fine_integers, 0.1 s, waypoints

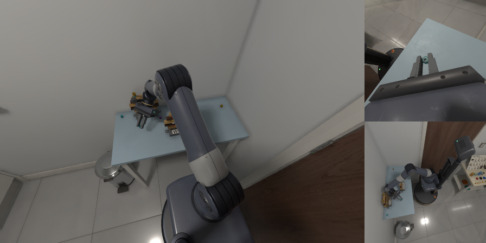R 496 260 109, -50 49 -71, 69 72 1, 16. Base. Head -14 53. Camera 14 136 719, 59 -15 -79, -25 -97 0
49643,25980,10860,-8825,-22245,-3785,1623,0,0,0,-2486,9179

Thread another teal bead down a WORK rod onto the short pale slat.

46474,21625,12860,-5984,-22968,-2524,0,45,-31,6,-2375,9163
